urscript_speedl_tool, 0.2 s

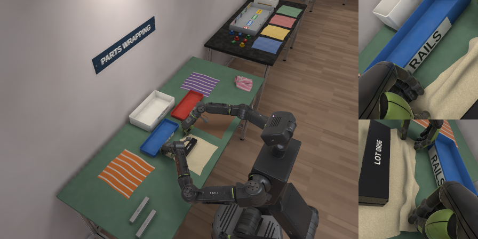R 42 1392 1173, 0 100 0, -88 0 -47, 0, tips 13 53 121, 21 50 126, 2 47 125, -13 47 122, -28 49 109. L -80 1393 1003, -1 100 1, 64 1 -77, 26, tips 15 -28 124, 21 -69 125, 4 -68 125, -12 -69 121, -28 -71 109. Base. Camera 1407, -1 73 69, 100 1 0

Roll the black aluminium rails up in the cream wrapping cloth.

speedl(in_tool([-0.043, 0.024, 0.003, 0.00, 0.00, 0.00]), a=5) # right
rq_move(255) # right
set_thumb([0.000, 0.000, 0.000]) # right
set_index([0.000, 0.000, 0.000]) # right
set_middle([0.000, 0.000, 0.000]) # right
set_ring([0.000, 0.000, 0.000]) # right
set_little([0.000, 0.000, 0.000]) # right
speedl(in_tool([0.000, 0.000, 0.000, 0.00, 0.00, 0.00]), a=5) # left
rq_move(174) # left
set_thumb([0.001, 0.005, 0.002]) # left
set_index([0.000, 0.000, 0.000]) # left
set_middle([0.000, 0.000, 0.000]) # left
set_ring([0.000, 0.000, 0.000]) # left
set_little([0.000, 0.000, 0.000]) # left
set_base([0.000, 0.000, 0.00])
